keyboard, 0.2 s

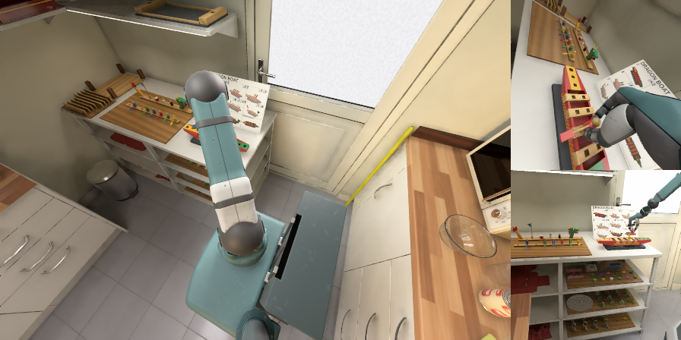R -239 697 744, 0 100 0, -29 0 96, 5, tips 15 34 124, 15 63 125, 7 45 63. Base. Head -65 55. Camera 1670, 0 82 57, 100 0 0

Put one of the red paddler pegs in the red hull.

> x5 B -36 0 0.0
